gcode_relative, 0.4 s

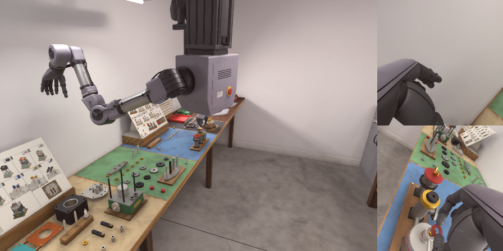R 383 -556 946, 0 1 -100, 10 99 1, 6, tips 15 30 108, 22 59 110, 5 44 66, -12 41 60, -27 38 54. L 592 424 1370, 0 0 -100, -100 0 0, 96, tips 15 12 123, 26 -105 124, 5 -106 125, -16 -106 122, -40 -102 103. Base. Camera -585 944 1618, 56 -75 -35, -80 -60 0

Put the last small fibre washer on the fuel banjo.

T1 G91 G1 X-1.0 Y1.5 Z-7.8 A0.0 B0.0 C0.0 S0.0
